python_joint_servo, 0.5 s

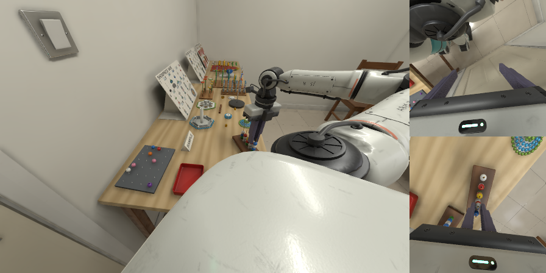R joints 75 129 -82 114 -82 82 27, 163 -586 87, 0 1 -100, -66 -75 -1, 17. L joints 21 116 29 136 -35 101 -126, 195 285 290, 0 0 -100, 0 100 0, 128. Torso joints 288. Base. Head -60 39. Camera 113 -74 488, 39 -67 -63, -87 -50 0
right.servo_j([1.304, 2.248, -1.430, 1.995, -1.438, 1.438, 0.466])
right.gripper.move(0.017)
left.servo_j([0.359, 2.032, 0.503, 2.381, -0.614, 1.761, -2.195])
left.gripper.move(0.128)
torso.move(0.288)
base.move(0.000, 0.000, 0.000)
head.move(-1.045, 0.688)

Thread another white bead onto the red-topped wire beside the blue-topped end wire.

right.servo_j([1.300, 2.244, -1.430, 1.998, -1.443, 1.438, 0.474])
right.gripper.move(0.032)
